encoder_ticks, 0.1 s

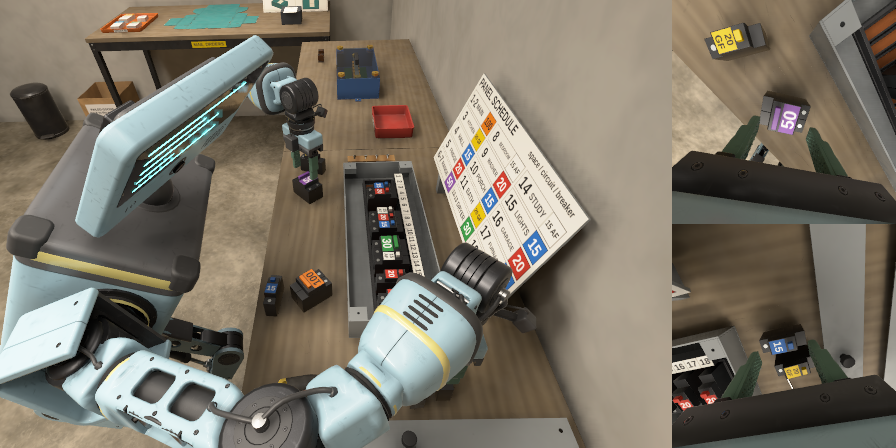R joints 143 39 -102 75 104 -94 44, 611 -282 956, 1 0 -100, -14 -99 0, 65. L joints 152 65 -101 121 108 -97 88, 423 307 955, -1 0 -100, 54 -84 0, 65. Torso joints 310. Base. Camera 393 -580 1565, 9 73 -68, 99 -15 -2
3674,2486,893,2902,3235,974,2544,65,3775,2789,899,3421,3280,944,3050,65,310,0,0,2048

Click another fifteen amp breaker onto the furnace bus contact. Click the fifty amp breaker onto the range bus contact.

3661,2489,892,2909,3228,986,2548,54,3761,2793,894,3425,3265,955,3048,54,310,0,0,2048
